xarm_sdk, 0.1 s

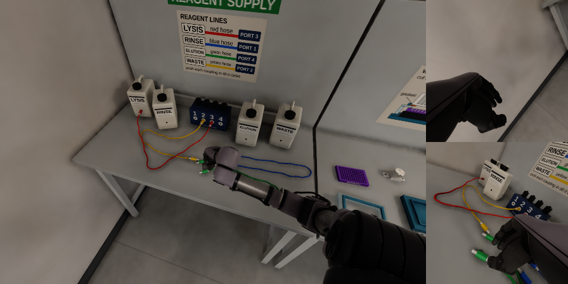R 477 -505 906, 16 7 -99, 73 -68 7, 23, tips 15 28 125, 22 66 126, 5 66 125, -11 40 66, -27 38 60. L 481 372 1050, 5 26 -97, -100 -3 -6, 23, tips 15 -28 125, 22 -66 125, 5 -66 126, -11 -40 66, -27 -38 59. Base. Head -60 48. Camera 199 -68 1639, 34 -58 -74, -86 -50 0
right.set_servo_cartesian([477.3, -505.3, 906.1, 176.0, -8.9, 48.0])
right.set_gripper_position(203)
right.move_thumb(15.2, 27.9, 124.6)
right.move_index(22.2, 66.1, 125.7)
right.move_middle(5.0, 65.6, 125.5)
right.move_ring(-11.3, 40.2, 66.0)
right.move_little(-27.0, 37.6, 60.0)
left.set_servo_cartesian([480.7, 371.9, 1049.7, -176.7, 14.7, -87.4])
left.set_gripper_position(205)
left.move_thumb(14.9, -28.0, 124.7)
left.move_index(22.2, -65.9, 125.0)
left.move_middle(5.0, -66.4, 125.6)
left.move_ring(-11.3, -40.2, 65.6)
left.move_little(-27.0, -37.6, 59.2)
base.move(0.0, 0.0, 0.0)
head.move(-59.9, 48.1)

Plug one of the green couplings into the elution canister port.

right.set_servo_cartesian([484.1, -499.0, 890.1, 175.9, -8.9, 48.0])
right.move_thumb(15.3, 28.3, 124.5)
right.move_index(21.9, 66.3, 125.7)
right.move_middle(5.0, 66.2, 125.3)
right.move_ring(-11.3, 40.2, 65.3)
right.move_little(-27.1, 36.9, 59.5)
left.set_servo_cartesian([481.0, 372.6, 1050.0, -176.7, 14.8, -87.4])
left.set_gripper_position(209)
left.move_thumb(14.8, -28.1, 124.7)
left.move_index(22.5, -66.7, 124.9)
left.move_middle(5.0, -66.6, 125.8)
left.move_ring(-11.4, -40.2, 65.7)
left.move_little(-27.1, -37.5, 58.9)
head.move(-59.7, 48.2)
